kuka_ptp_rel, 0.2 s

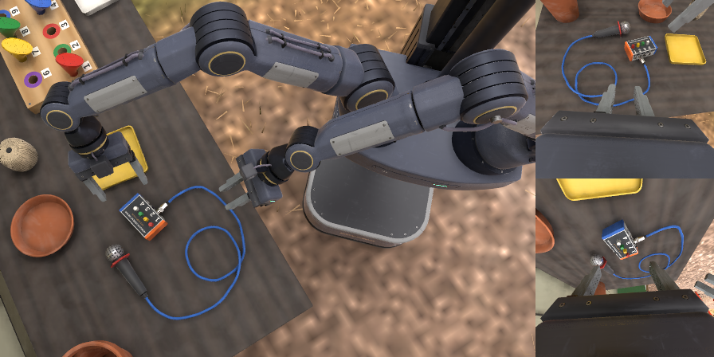R joints 58 35 -7 55 24 80 74, 389 -647 143, 38 31 -87, -61 79 2, 84. L joints -73 68 -9 73 138 -13 50, 352 -419 132, 42 -61 -67, -82 -57 0, 32. Torso joints 500. Camera 523 -284 1039, -25 -7 -97, -25 97 0

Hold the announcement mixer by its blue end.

R: PTP_REL {A1 -0.95, A2 5.32, A3 -0.40, A4 -7.91, A5 -3.94, A6 3.70, A7 -4.26}
L: PTP_REL {A1 2.22, A2 7.99, A3 5.62, A4 -12.68, A5 1.80, A6 -7.83, A7 -4.79}
